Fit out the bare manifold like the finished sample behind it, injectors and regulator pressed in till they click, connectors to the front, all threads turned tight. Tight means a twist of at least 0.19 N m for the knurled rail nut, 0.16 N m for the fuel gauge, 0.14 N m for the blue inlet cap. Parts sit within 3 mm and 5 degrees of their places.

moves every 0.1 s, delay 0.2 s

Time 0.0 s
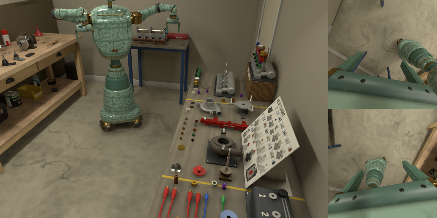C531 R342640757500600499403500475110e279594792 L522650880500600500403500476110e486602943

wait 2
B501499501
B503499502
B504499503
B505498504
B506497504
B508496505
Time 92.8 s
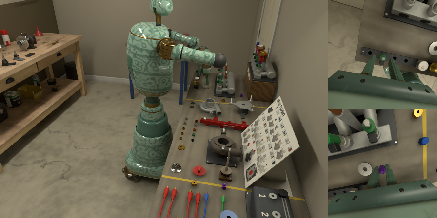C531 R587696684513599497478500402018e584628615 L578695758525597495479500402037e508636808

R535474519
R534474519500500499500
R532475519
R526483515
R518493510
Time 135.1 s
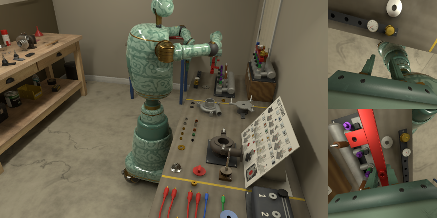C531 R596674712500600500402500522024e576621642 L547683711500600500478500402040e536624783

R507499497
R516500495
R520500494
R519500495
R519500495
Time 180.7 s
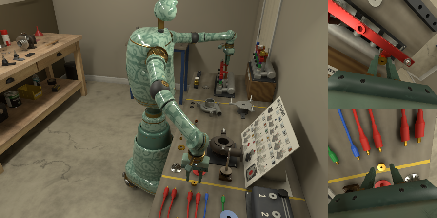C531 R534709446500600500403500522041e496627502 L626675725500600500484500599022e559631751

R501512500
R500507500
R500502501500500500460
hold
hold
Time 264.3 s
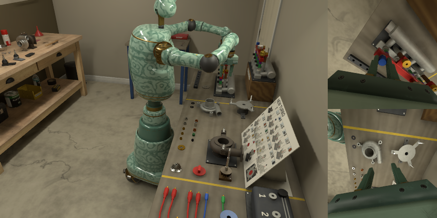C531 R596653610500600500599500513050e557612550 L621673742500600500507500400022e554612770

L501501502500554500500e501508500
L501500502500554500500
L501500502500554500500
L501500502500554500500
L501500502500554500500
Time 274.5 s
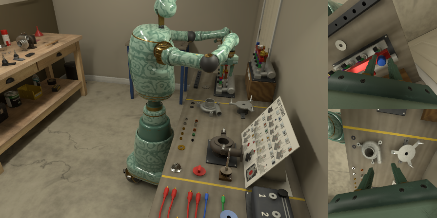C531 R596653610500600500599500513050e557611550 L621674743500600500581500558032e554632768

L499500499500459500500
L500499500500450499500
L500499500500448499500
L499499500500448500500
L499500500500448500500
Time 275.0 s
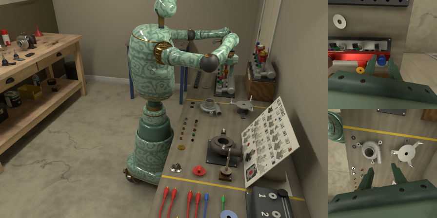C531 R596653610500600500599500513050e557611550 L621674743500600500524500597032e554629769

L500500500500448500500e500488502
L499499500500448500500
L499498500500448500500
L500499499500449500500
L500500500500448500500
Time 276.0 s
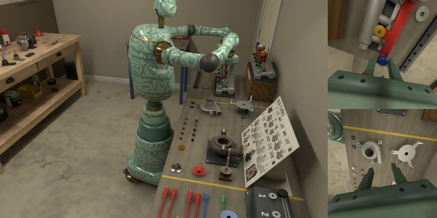C531 R596653610500600500599500513050e557611550 L621674743500600500401500485032e554620771

L500499500500448500500e500488500
L500499499500449500500
L499499499500448500500
L499499500500448500500
L499500500500448500500
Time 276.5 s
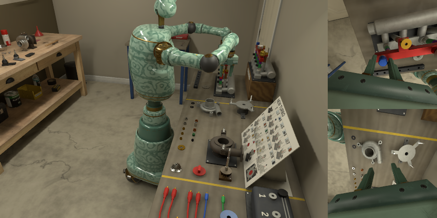C531 R596653610500600500599500513050e557612550 L621674742500600500458500409032e554614770

L500500500500448500500
L500499500500448500500
L500499500500448500500e500487497
L499499500500448500500
L499499500500448500500
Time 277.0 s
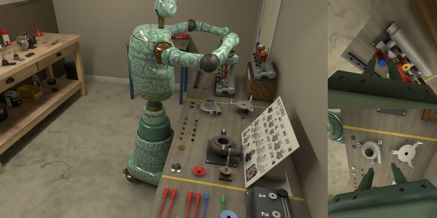C531 R596653610500600500599500513050e557612550 L622674743500600500552500414032e554609769

L499500500500449500500
L500499500500452500500
L500499500500470500500
L499499499500489500500
L499499500
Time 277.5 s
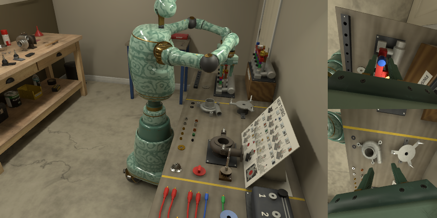C531 R596653610500600500599500513050e557611550 L622674743500600500598500482032e555605768

L500499500500501500468
L500500500
hold
hold
hold
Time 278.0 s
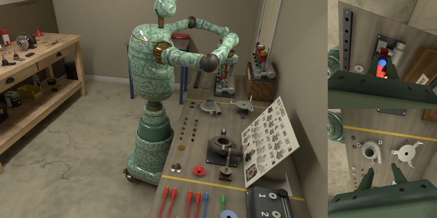C531 R596653610500600500599500513050e557611550 L621674743500600500599500483022e555605768

hold
L500500500500523499500
L500500500500546499500
L500500500500555500500e501509502
L500500500499556500500
L500500500499556500500
L500500500500555500500
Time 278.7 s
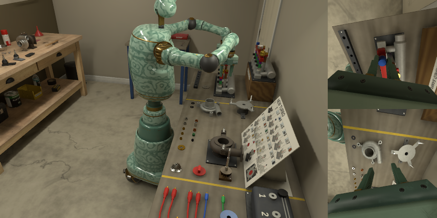C531 R596653610500600500599500513050e557612550 L621674743500600500568500427022e554608769

L500500500500555500500
L500500500499555500500
L500500501499555500500
L500500501499555500500e498507502
L500500501500555500500
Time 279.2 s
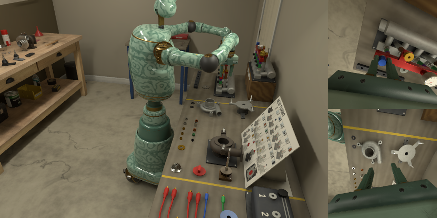C531 R596653610500600500599500513050e557612550 L621674742500600500471500404022e554615770

L500500501500555500500
L500500501500556500500
L500500502500556500500
L500500502500555500500
L500500502500555500500
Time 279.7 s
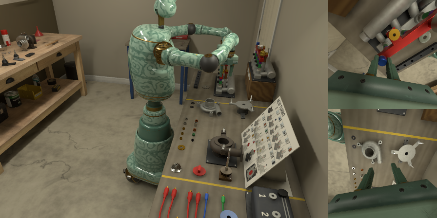C531 R596653610500600500599500513050e557612550 L621674742500600500403500477022e554620771

L500500502500555500500
L501500502500556500500
L501500502500555500500
L501500502500555500500e501507498
L501500502500555500500
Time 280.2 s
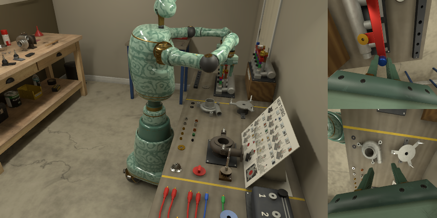C531 R596653610500600500599500513050e557612550 L621674742500600500432500573022e554625770

L501500502500555500500
L501500501500556500500
L501500501500555500500
L501500501500555500500
L501500501500552500500
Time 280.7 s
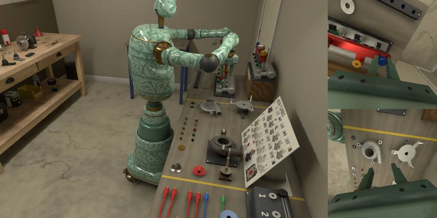C531 R596653610500600500599500513050e557612550 L621674742500600500529500596022e554630769

L501500501500532500500
L501500500500511500500
hold
hold
L501500500500500500510
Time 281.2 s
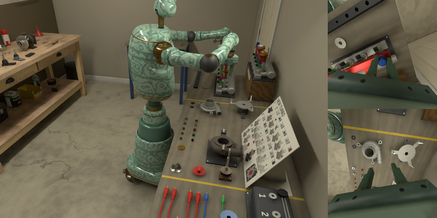C531 R596653610500600500599500513050e557612550 L621674742500600500578500563022e554633768

hold
hold
hold
L499499500500488500500
L499499500500467500500
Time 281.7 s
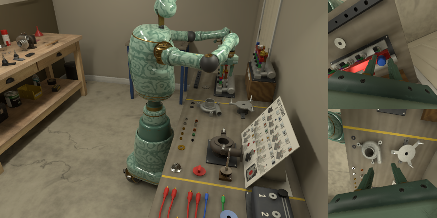C531 R596653610500600500599500513050e557612550 L621675743500600500578500562032e554633768

L499499500500452499500
L499500500500448499500
L499500500500448500500e500488503
L500499500500448500500
L500499500500449500500
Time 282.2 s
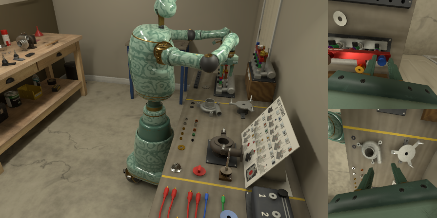C531 R596653610500600500599500513050e557612550 L621675743500600500518500598032e554628770

L499499500500448500500
L499499500500448500500
L499499500500448500500
L500499500500448500500
L500500500500448500500
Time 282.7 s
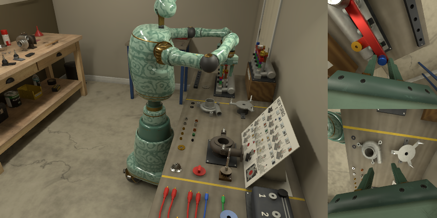C531 R596653610500600500599500513050e557612550 L621674743500600500428500570032e554624770

L500500500500449500500
L499499500500448500500
L499499500500448500500
L499499500500448500500e501488500
L500499500500460500500
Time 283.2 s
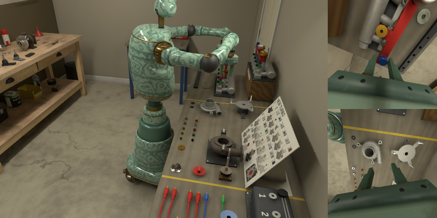C531 R596653610500600500599500513050e557612550 L621674743500600500402500479032e554619771

L500499500500481500500
hold
hold
L499499499500501500468
hold
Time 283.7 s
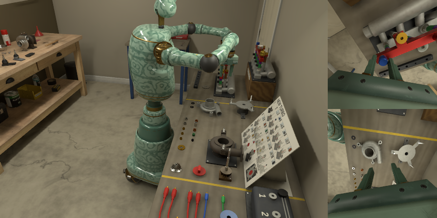C531 R596653610500600500599500513050e557612550 L621674743500600500422500437032e554617771

hold
hold
hold
L500500501
L500500501500512500500
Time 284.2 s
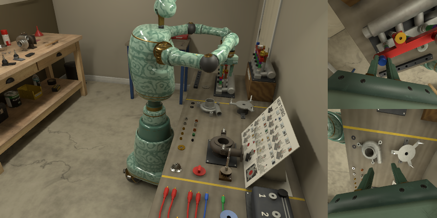C531 R596653610500600500599500513050e557612550 L621674742500600499422499438022e554617771

L500500501500533500500
L500500501500548499500
L500500501500553499500
L500500501500553500500
L500500501500554500500
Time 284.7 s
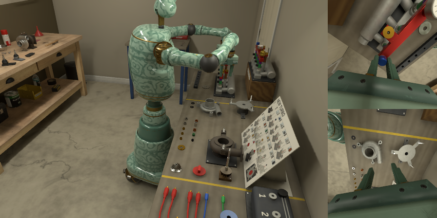C531 R596653610500600500599500513050e557612550 L621674742500600500400500495022e554620771

L500500501500554499500
L500500501500553500500
L500500501500553500500e500506499
L500500501500554499500
L500500501500542500500
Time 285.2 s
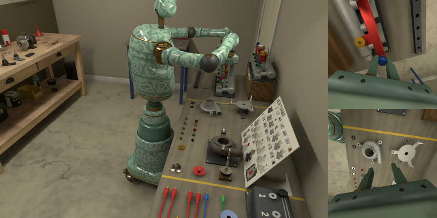C531 R596653610500600500599500513050e557612550 L621674742499600500443500582022e554625770

L500500501500520500500
hold
hold
L500500501500501500515
hold
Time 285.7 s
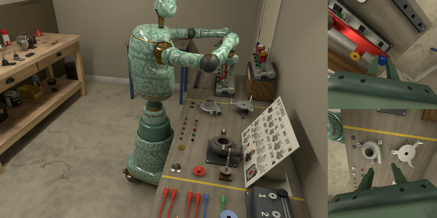C531 R596653610500600500599500513050e557612550 L621675742500600500476500597022e554627770

L499499500
hold
hold
L500499500
L500497500
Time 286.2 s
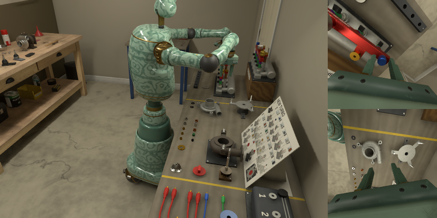C531 R596653610500600500599500513050e557612550 L621674743500600500477500597037e554627770

L500486500500500500503
L498473500
L490463501
L481458502
L473458503
L470462503
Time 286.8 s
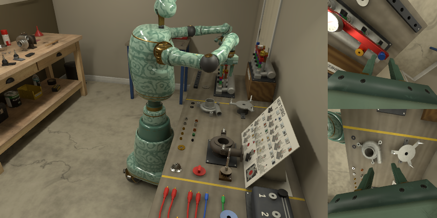C531 R596653610500600500599500513050e557612550 L619662743500600500477500597038e552618773

L474473502
L480485502
L489494501
hold
hold
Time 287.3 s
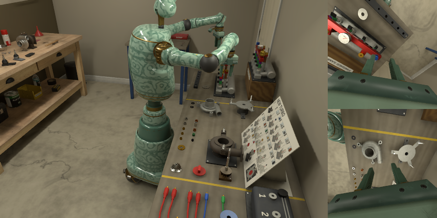C531 R596653610500600500599500513050e557612550 L606647744500600500477500597040e545611780

hold
hold
hold
hold
hold
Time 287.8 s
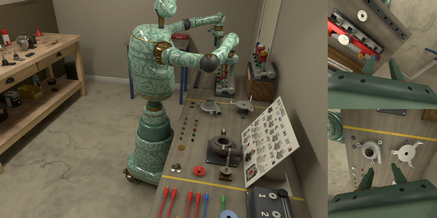C531 R596653610500600500599500513050e557612550 L606647744500600500477500597040e545611780

hold
hold
hold
hold
hold
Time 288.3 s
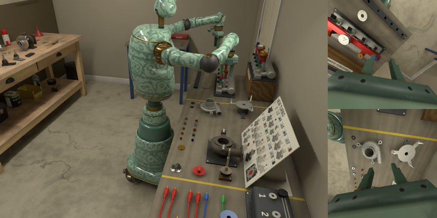C531 R596653610500600500599500513050e557612550 L606647744500600500477500597040e545611780

done
